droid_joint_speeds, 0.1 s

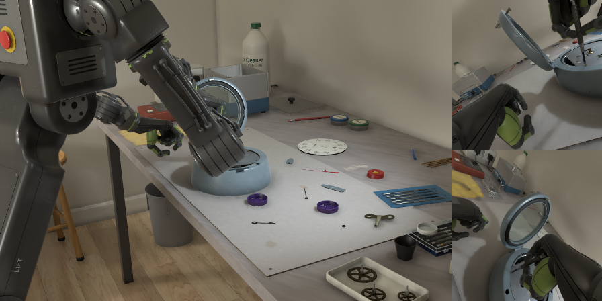R joints 21 25 -52 123 -4 -90 53, 413 -78 121, 11 -2 -99, 99 5 11, 0, tips 16 36 106, 19 53 108, 6 45 62, -10 43 56, -22 42 50. L joints 44 43 -92 103 -17 -37 98, 450 79 26, 22 -29 -93, -91 29 -31, 3, tips 17 -34 107, 18 -60 107, 6 -43 74, -10 -40 66, -21 -39 59. Torso joints 471. Base. Camera -620 -997 554, 73 60 -33, 62 -78 -4

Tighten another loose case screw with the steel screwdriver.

[0.41, 0.81, -0.06, -0.16, 1.81, 1.50, -1.60, 1.00, 0.000, 0.000, 0.000, 0.000, 0.000, 0.000, 0.000, 0.000, 0.000, 0.000, 0.000, 0.000, 0.000, 0.000, 0.000, 0.00, 0.00, 0.00, 0.00, 0.00, 0.00, 0.00, 0.97, 0.000, 0.000, 0.000, 0.000, 0.000, 0.000, 0.000, 0.000, 0.000, 0.000, 0.000, 0.000, 0.000, 0.000, 0.000, -0.002, 0.000, 0.000, 0.00]
